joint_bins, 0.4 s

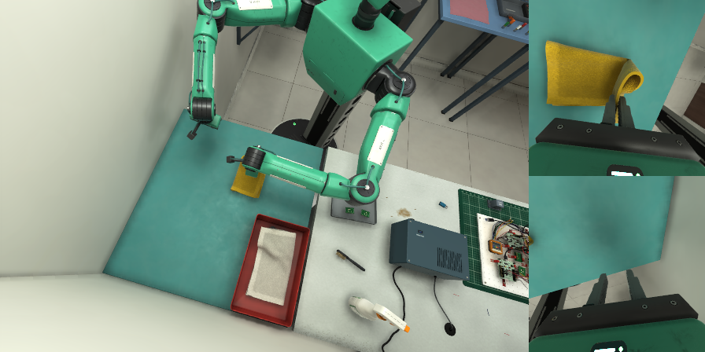R joints 98 20 -107 77 98 -98 20, 649 -152 144, -16 -31 -94, 58 -79 17, 36. L joints 78 32 -85 90 -82 85 5, 582 98 82, -24 -21 -95, -74 -59 32, 6. Torso joints 630. Base. Camera 878 399 1020, -29 -23 -93, -79 61 10

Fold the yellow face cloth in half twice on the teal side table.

128 128 128 128 128 128 128 83 114 115 142 44 170 153 63 12 128 128 128 128
